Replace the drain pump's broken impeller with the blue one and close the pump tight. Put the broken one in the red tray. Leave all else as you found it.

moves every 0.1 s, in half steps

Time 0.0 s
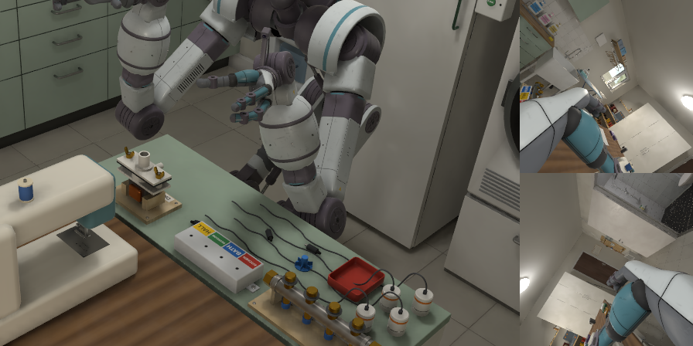C534 R417693709492493401400506507119t521486652i530630654m506630655e442811778 L501707629416498445445504584119t521513652i530370654m506370654e573817677

hold
B495500500
B482500500
B466500500
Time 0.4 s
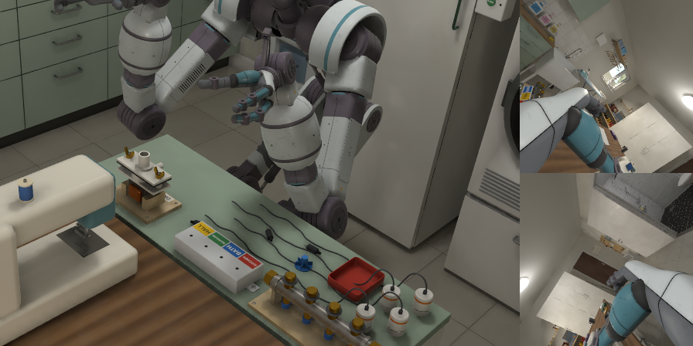C534 R419695711493493401400506507119t521486652i530630654m506630655e443811780 L502708631416499445445504584119t521513652i530370654m506370654e575817678

B455500500
B455500500
B466500500
B483500500
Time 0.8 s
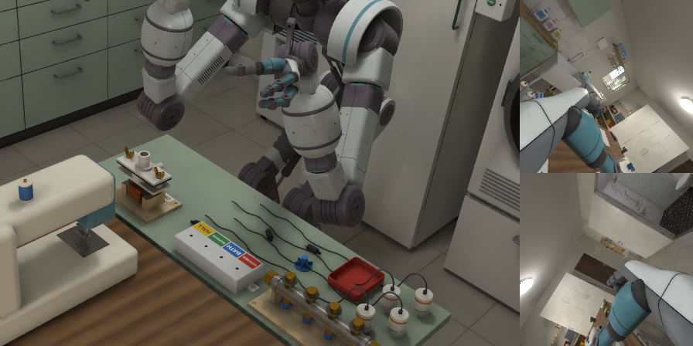C534 R432692725493492401400505507119t521486652i530630654m506630655e455811793 L516706644416497445445504584119t521514652i530370654m506370654e587817691

hold
hold
hold
hold
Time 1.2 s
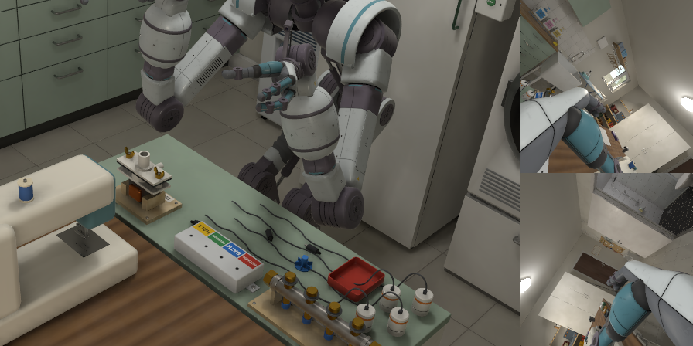C534 R431694724492493401400506507119t521486652i530630654m506630655e456811793 L514707643416498445445504584119t521514652i530370654m506370654e587817691

hold
hold
hold
hold
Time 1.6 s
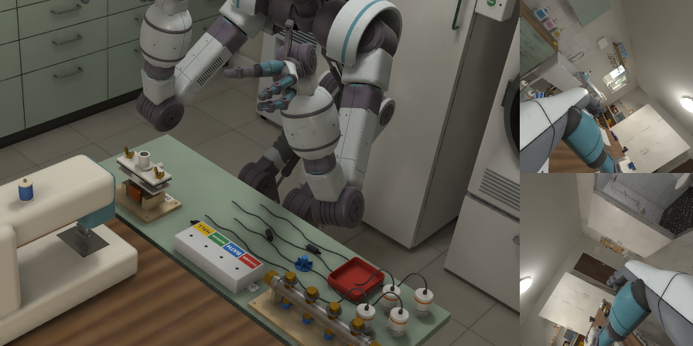C534 R431694724493493401400506507119t521486652i530630654m506630655e456811793 L515707643416498445445504584119t521514652i530370654m506370654e587817691

hold
hold
Li499500500m500506500
Li496500500m500535495
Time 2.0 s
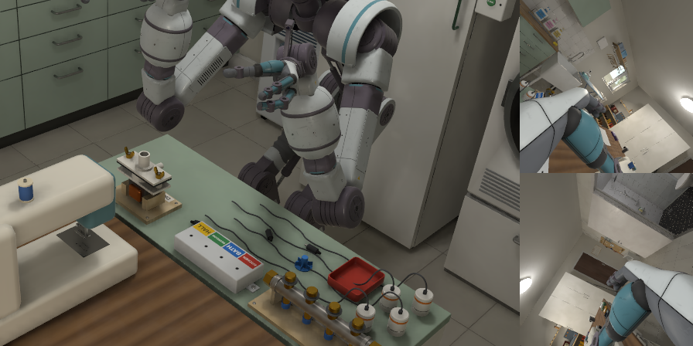C534 R431694724493493401400506507119t521486652i530630654m506630655e456811793 L515707644416498445445504584119t521514652i529370654m506374654e587817691

Li494500499m501565470
Li493500499m502562449
Lm503536448
Lm502512468
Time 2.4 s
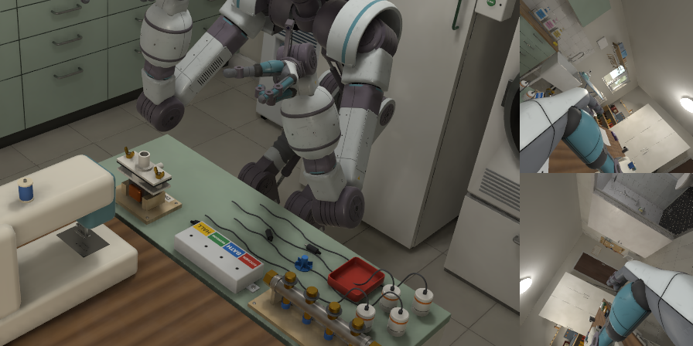C534 R431693724493493401400506507119t521486652i530630654m506630655e456811793 L515707644416498445445504584087t521514652i522371653m508443606e587817691

hold
Lm500501496
hold
hold
R500510500504498502500t500503501i500497501m500497500e486500520 L496504501498502494500t500497501i500510502
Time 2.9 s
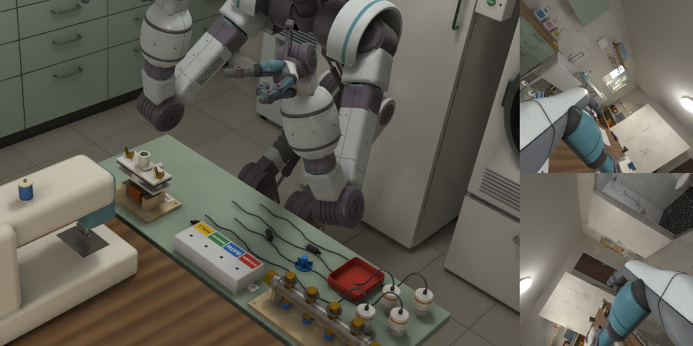C534 R432694724493493401400506507119t521486652i530630654m506630655e456811793 L515707644416498446446504584085t521514652i522371653m508445593e587817691

R499520498510494502500t500506501i500494501m500493500e468498543 L493508501497506487500t500494501i500514502
R494536500520488504500t500509501i500491501m500491500e452496570 L487512503497512479500t500491501i500515501
R494548500525484505500t500510500i500490500m500490500e454496576 L484516506495514473500t500490500i500512500
R494558500529484507500t500510500i500490500m500489500 L481520506493516467500t500490500i500510500
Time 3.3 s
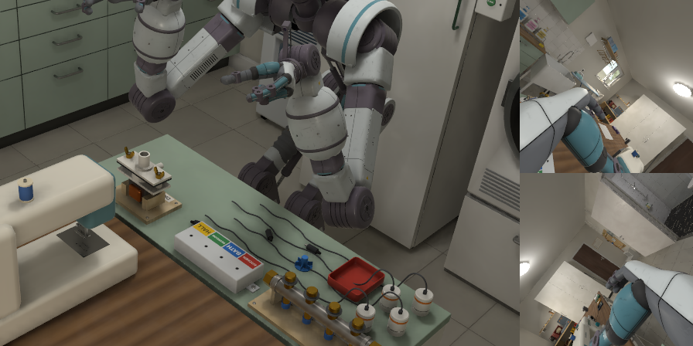C534 R431702724501507400400502499100t522498653i530617655m506619654e448810805 L512710645413510452454516587065t522503653i522390654m508445593e593814688

R495560497531482508500t500511500i500490500m500489500 L480522504493518464500t500489500i500510500
R496562495533480508500t500511500i500490500m500489500 L480520504493518464500t500489500i500506500
R496564495533480508500t500506500i500497500m500495500 L478520505493518464500t500489500i500506500
R495562497533482508500t500505500i500496500m500495500 L477520507493518464500t500489500i500505500e545460464
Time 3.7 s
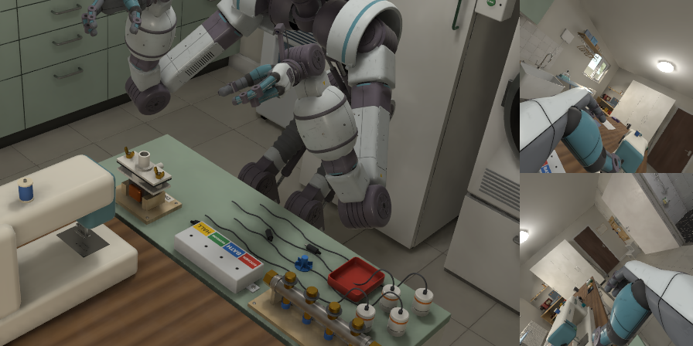C534 R431716723513529405401498486079t522508653i530608655m506608654e443810817 L507715646413530462471530591047t522489653i522399654m508445593e603809682

R493560495532482507500t500504500i500498500m500499500 L475522505494520463500t500496500i500506500
R495562494532482507500t500515500i500490500m500495500 L477522504496518464500t501484499i502519498m500500497
R496562493533482508500t500501500i500499500m500499500e474482543 L477520504494518465500t500499500i500501500m500501500
R496562493533480508500t500497500e474480541 L477522507493518464500t499500500i499497500m500500501
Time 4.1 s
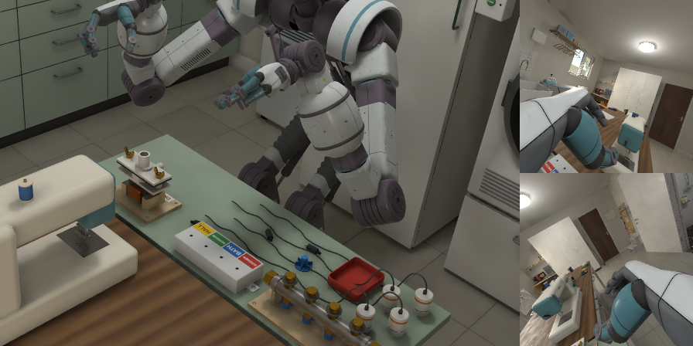C534 R430730722522551417404497473068t522516653i530603655m506605655e439808825 L502721648419550471491539592033t522480653i522408654m508446592e610800675

R495562494532480507500e476480534 L475520508493520464500t499504500i498491501
R494564490532482507500 L474522506493520464500
R490564482531484508500 L475520505494518465500i500498500
R486566475521488506500 L475520505494518465500
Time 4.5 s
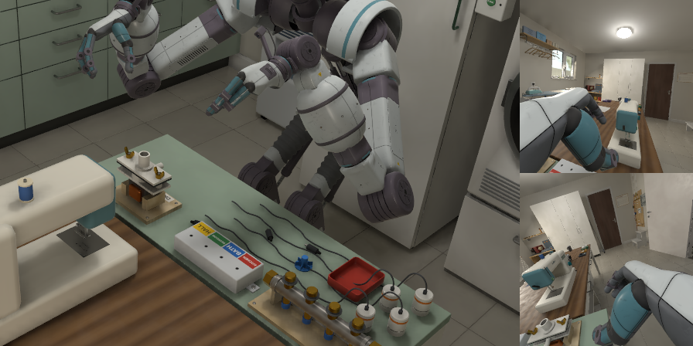C534 R429744720528569433408499461074t521511653i530605655m506605654e434804831 L498726649431568477513543589038t521482653i521402654m508446593e612791669

R483570470511494504500 L474522506493518464500
R484560472 L474522506493518464500
R487538479500500500500 L472520508494518465500
R495518488 L474520506494518465500
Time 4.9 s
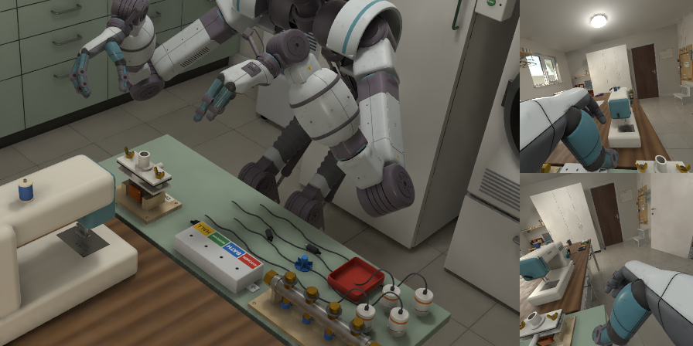C534 R426755715529571435409500459074t521511653i530605655m506605654e437808833 L493732651447583481536541584038t521482653i521402654m508445593e610782664

R499506496 L472522508494518465500
L474524506493518464500
L472524508493518464500
L470526508494518465500
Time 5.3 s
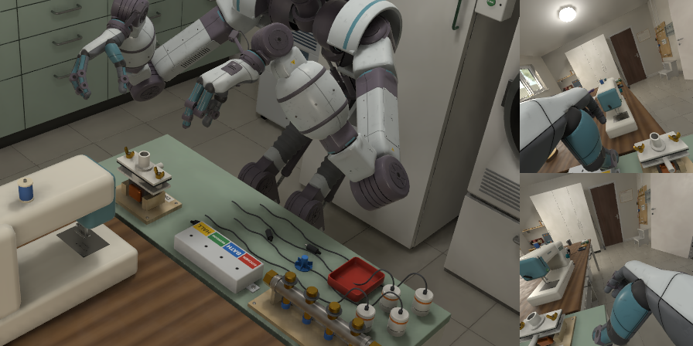C534 R426755715529571435409500459074t521511653i530605655m506605654e437808833 L488737652468593482556534576038t521482653i521402654m508445593e604774660

L467530510496518467500
L461544512496514474500e468484496
L456554516496508483500
L461552512
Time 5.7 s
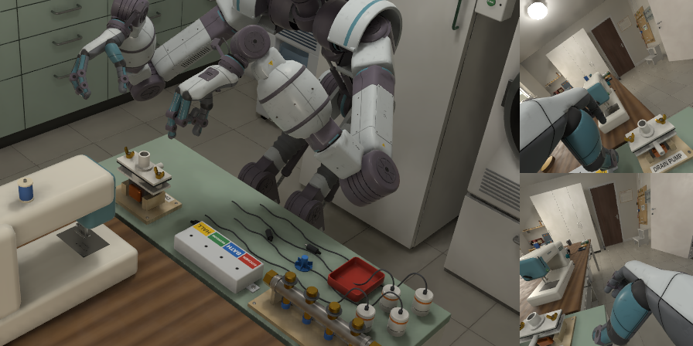C534 R426755715529571435409500459074t521511653i530605655m506605654e438808833 L481747655482597481567526570038t521482653i521402654m508445593e597771659

L471540509
L485522505
hold
hold
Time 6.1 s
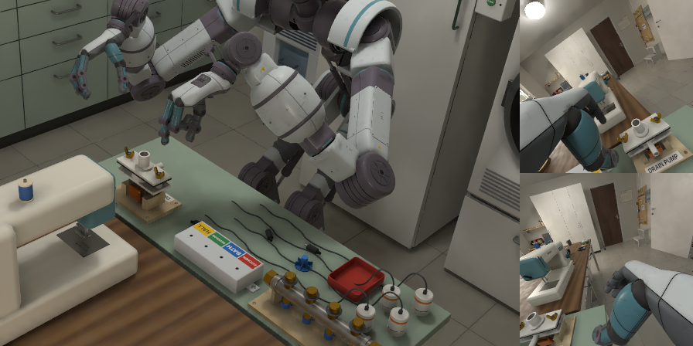C534 R426755715529571435409500459074t521511653i530605655m506605654e438808833 L478751656482597481567526570038t521482653i521402654m508445593e595774661

hold
L496514498
L490530495
L484554490
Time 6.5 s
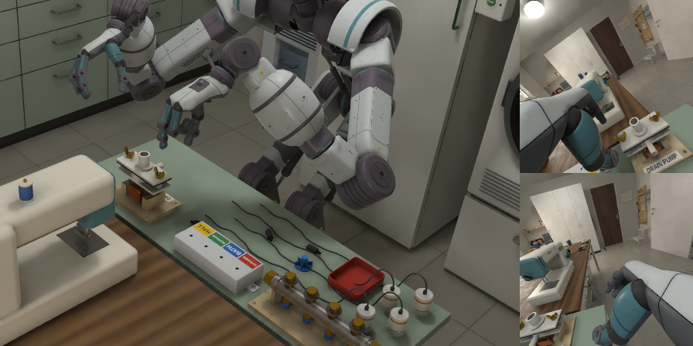C534 R426755715529571435409500459074t521511653i530605655m506605654e438808833 L477754656482597481567526570038t521482653i521402654m508445593e595775661

L478568487
L477578488
L481574490e514530514
L488560495
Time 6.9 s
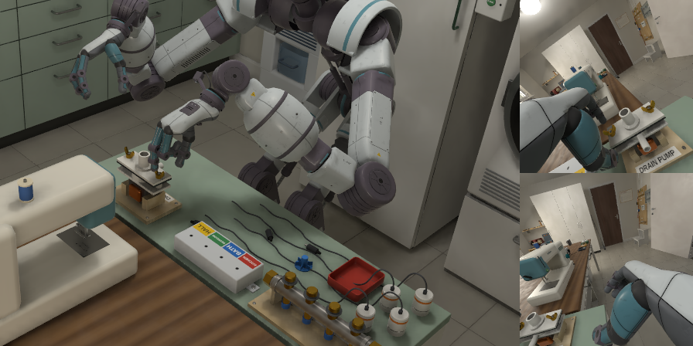C534 R426755715529571435409500459074t521511653i530605655m506605654e438808833 L473768654482597481567526570038t521482653i521402654m508445593e597782664

L496540495
L504518499
L513506500
L524500500
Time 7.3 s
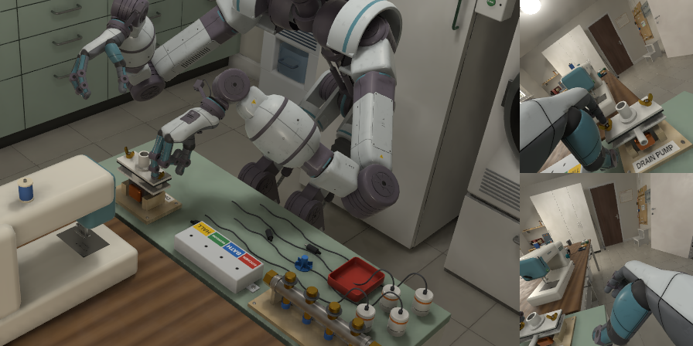C534 R426755715529570435409500459074t521511653i530605655m506605654e438808833 L474773653482597481567526570038t521482653i521402654m508445593e600785665

L533500501
L535500510
L530500519
L519500528i500503500
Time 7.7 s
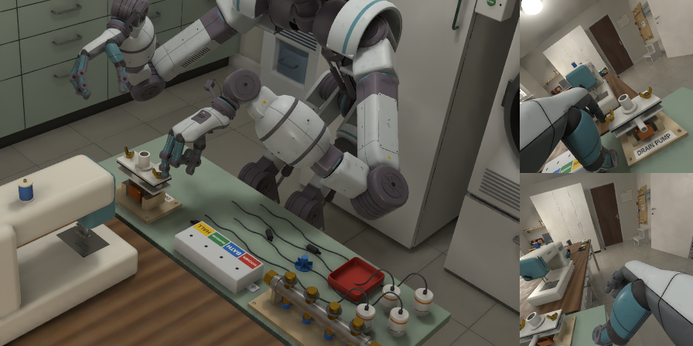C534 R426755715529570435409500459074t521511653i530605655m506605654e438808833 L480773655482596481567526570040t521482653i521399654m508445593e606785666

L504500533i500504500
L486500533
L474500525i501504500
L464500510i501504500e462496498
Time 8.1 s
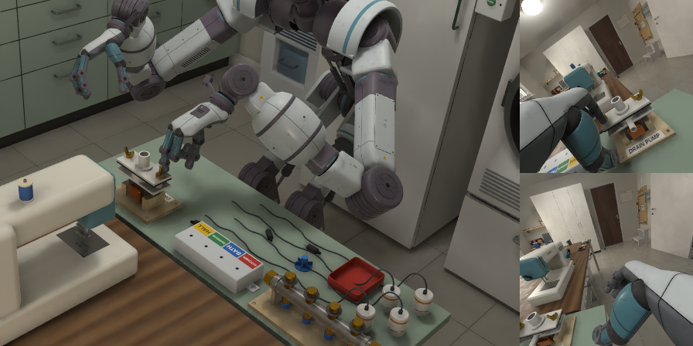C534 R426755715529571435409500459074t521511653i530605655m506605654e438808833 L478773661482596481566526570038t521483653i521403654m508445593e603786666

L459500498e461492497
L461500486i500500501
L471500478i500497501
L487500469i500495501
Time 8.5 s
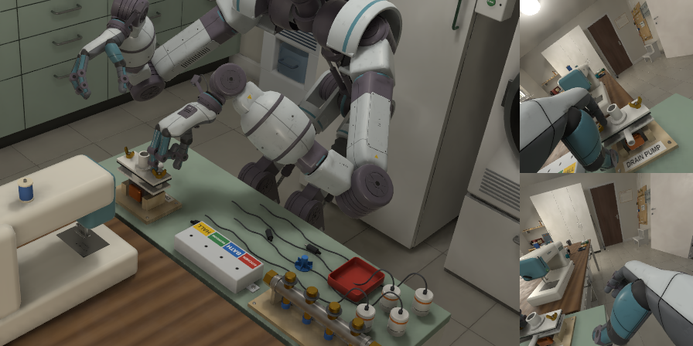C534 R426755715529571435409500459074t521511653i530605655m506605654e437808833 L471773659482597481567526570036t521483653i522408655m508445593e597785666

L503500466i500493500
L519500470i499494500
L530500477i499494499
L538500489
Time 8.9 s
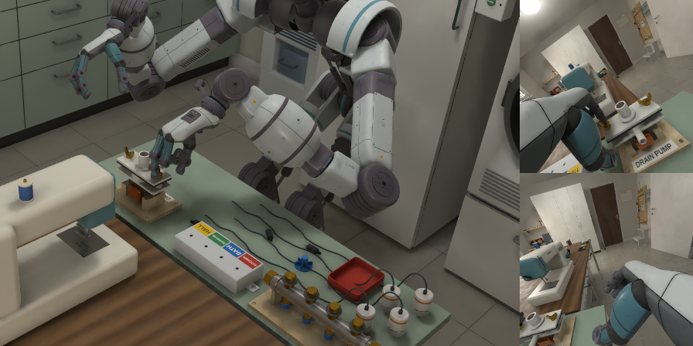C534 R426755715529570435409500459074t521511653i530605655m506605654e437808833 L474773653482597481567526570040t521482653i522399655m508445593e600785665

L540500500
L534498515i498502500
L525498526i499504500
L507500533i499505500
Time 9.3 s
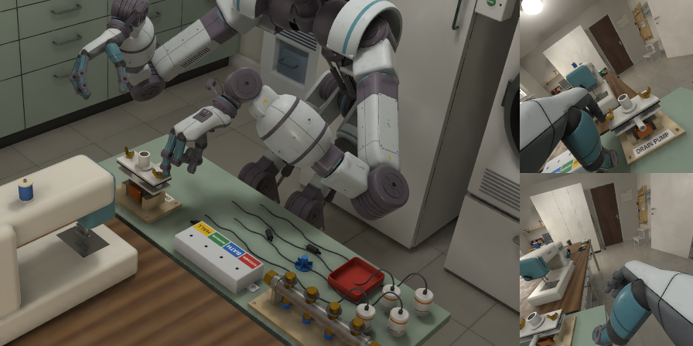C534 R426755715529570435409500459074t521511653i530605655m506605654e438808833 L481773657482596481567526570041t521483653i520397654m508445593e606785666

L493500532i500506500e484498500
L478500527i500506500
L467500517i500505500
L460502503i500504500
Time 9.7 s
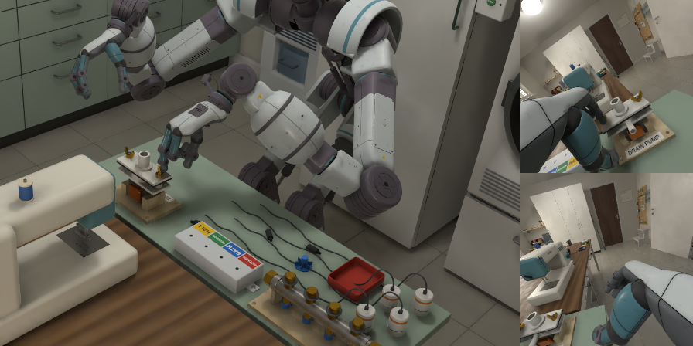C534 R426755715529571435409500459074t521511653i530605655m506605654e438808833 L476773661482597481566526570037t521483653i521404654m508445593e602786666

L458500491i500501500
L469500479
L481500472i500495500
L498500467i499494501
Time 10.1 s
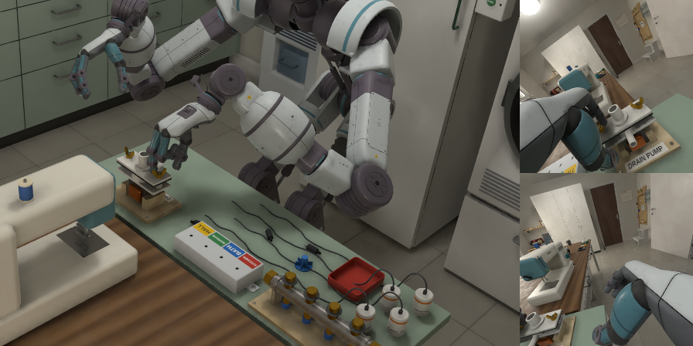C534 R426755715529571435409500460074t521511653i530605655m506605654e438808833 L471773657482597481567526570036t521482653i522407654m508445593e596785666

L512500468i499493501
L528500474i499494500
L535502483i499495500
L539500496
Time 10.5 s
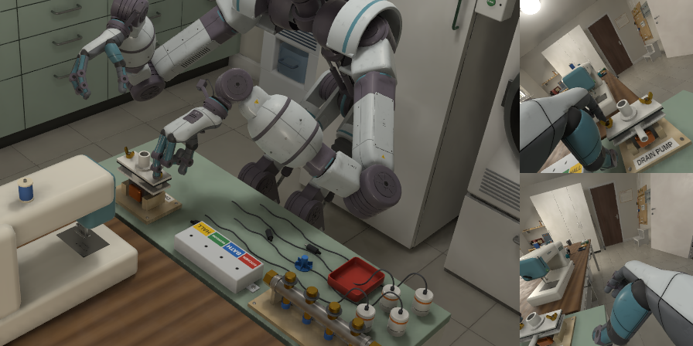C534 R426755715529570435409500459074t521511653i530605655m506605654e438808833 L476773653482597481567526570040t521482653i521398655m508445593e602785665

L536500509i499501500e534494497
L527498522i499503500
L516500528i500505499
L505500522
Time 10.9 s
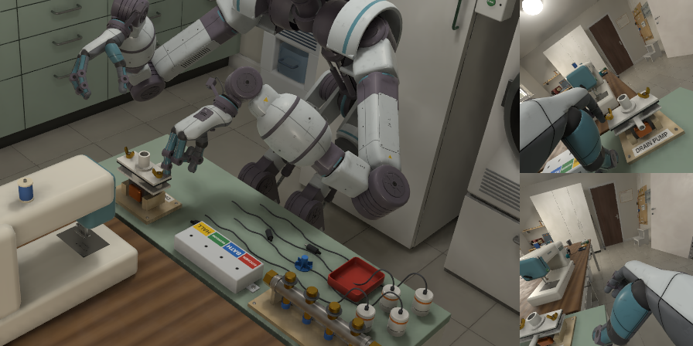C534 R426755715529570435409500459074t521511653i530605655m506605654e438808833 L481773657482596481566526570040t521483653i521399654m508445593e607785665

Li501506500
L500500503
Li501504500
L498500504
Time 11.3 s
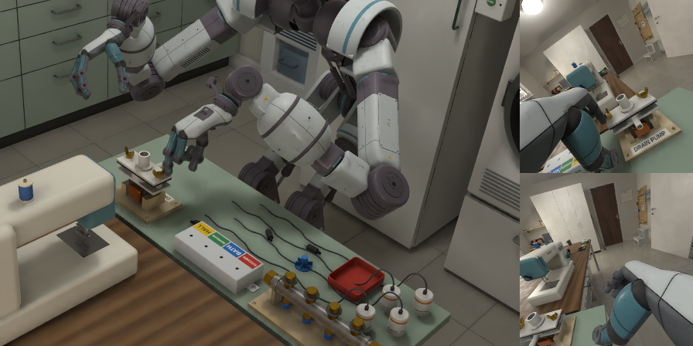C534 R426755715529571435409500459074t521511653i530605655m506605654e438808833 L481773658482597481566526570039t521483653i521402655m508445593e607785665

L492500512i501503500
L481500521
L469500519
L462500508i501501500
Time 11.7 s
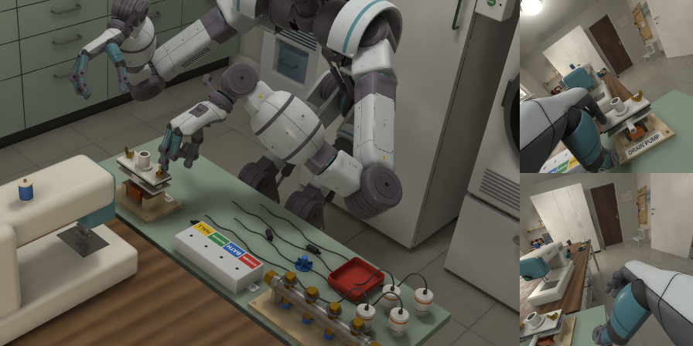C534 R426755715529571435409500459074t521511653i530605655m506605654e437808833 L477773661482597481566526570037t521483653i521405654m508445593e602786666

L461500494
L466500482i500498500
L477500473i500496500
L491500468i499494500
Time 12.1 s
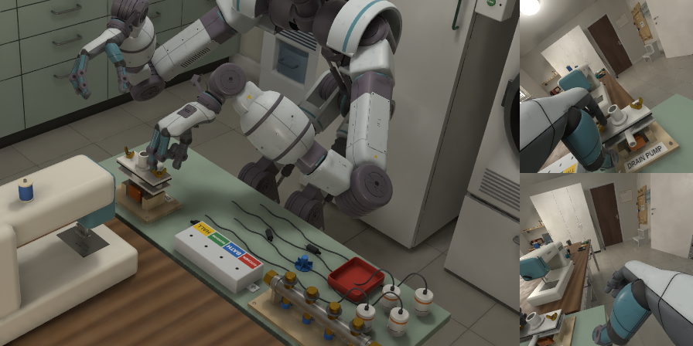C534 R426755715529571435409500460074t521511653i530605655m506605654e437808833 L471773658482597481567526570036t521482653i522406654m508445593e596785666

L510500468i499493501
L523500472i499494501e532490494
L534500481
L540498492i499498500
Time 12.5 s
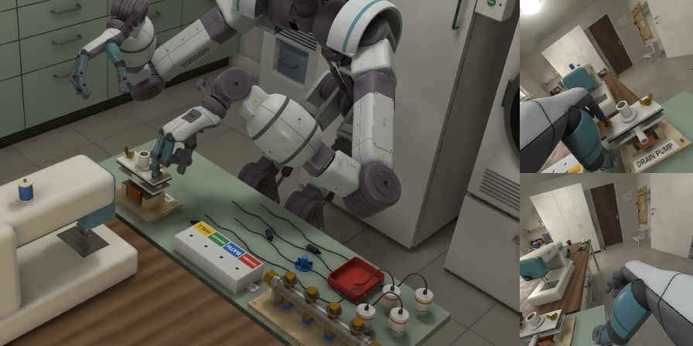C534 R426755715529570435409500459074t521511653i530605655m506605654e438808833 L474773654482597481567526570040t521482653i522399655m508445593e601784665

L538500507
L531500518i499502499
L519500528i499504499
L504500533i500505499
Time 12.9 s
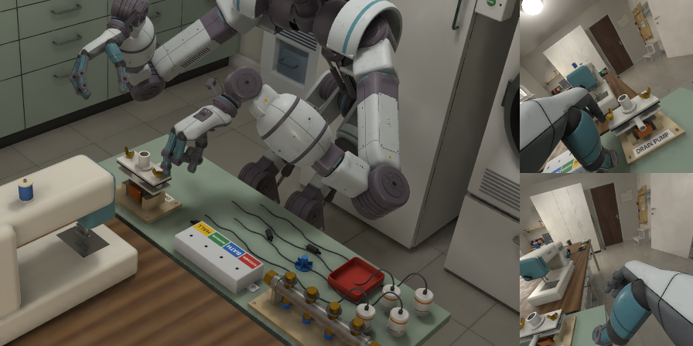C534 R426755715529570435409500459074t521511653i530605655m506605654e438808833 L480773656482596481567526570041t521483653i520397654m508445593e607785665

L488500532i501505500
L474500525i501505500
L465500511i501505500
L459500501
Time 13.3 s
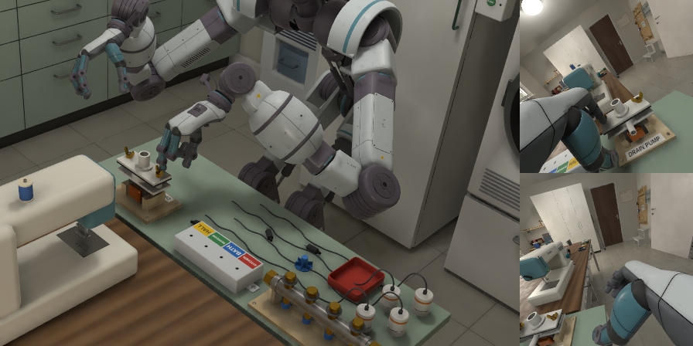C534 R426755715529571435409500459074t521511653i530605655m506605654e438808833 L476773661482597481566526570037t521483653i521405654m508445593e601786666

L461500488
L471500478i500498501
L487500469i500496501e499488496
L503500466i499494501
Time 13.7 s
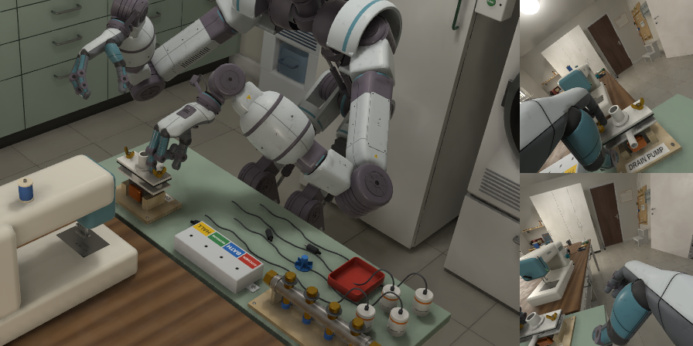C534 R426755715529570435409500459074t521511653i530605655m506605654e438808833 L471773657482597481567526570036t521482653i522406655m508445593e596785666

L519500470i499495500
L530500477i499495500
L536500487i499496500
L538500499i499499500
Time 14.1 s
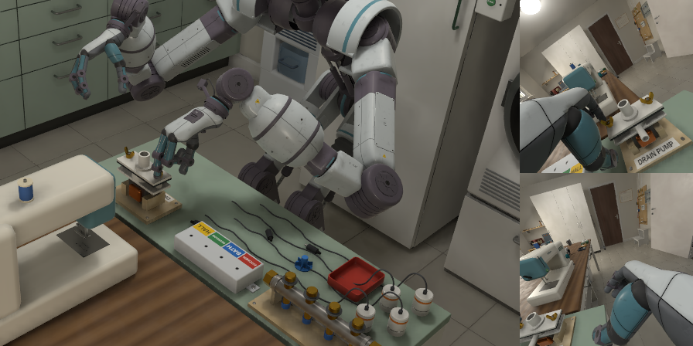C534 R426755715529570435409500459074t521511653i530605655m506605654e438808833 L476773653482597481567526570040t521482653i522398655m508445593e602784665

L534498515
L525498526i499503499
L509500532i500503500
L493502532
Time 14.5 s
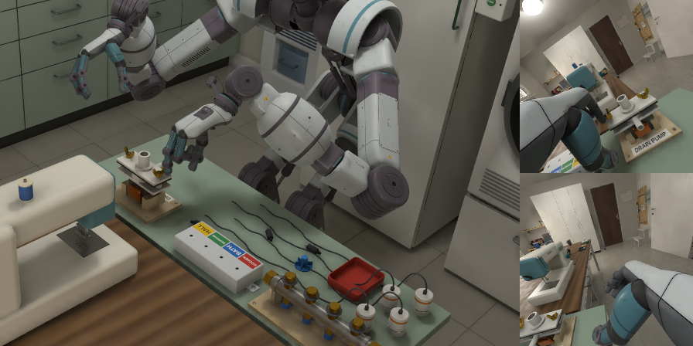C534 R426755715529570435409500459074t521511653i530605655m506605654e438808833 L481772658482596481567526570039t521483653i521401655m508445593e606785666

L477500525
L468500514
L462500501e462494496
L462500490
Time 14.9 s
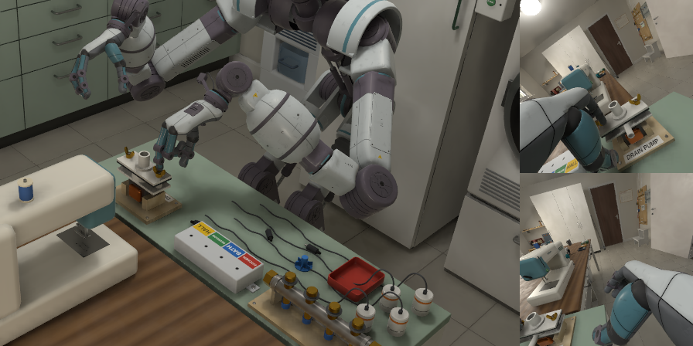C534 R426755715529571435409500459074t521511653i530605655m506605654e438808833 L474772661482597481567526570038t521483653i521404655m508445593e599785666

L471500478
L484500472
L501498470
L514498473
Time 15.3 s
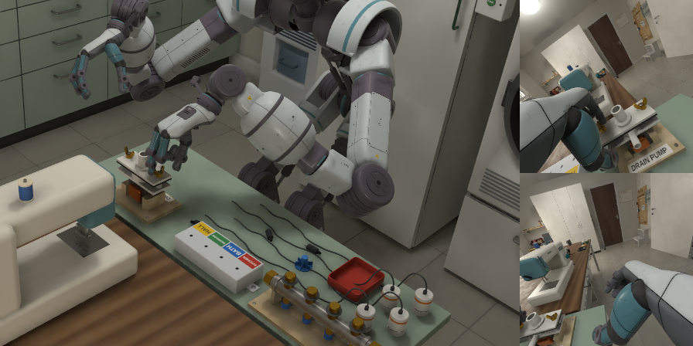C534 R426755715529571435409500459074t521511653i530605655m506605654e437808833 L471772655482597481567526570038t521483653i521402655m508445593e597784665

L526498478
L531500487
L523500493
L507500496502500499500
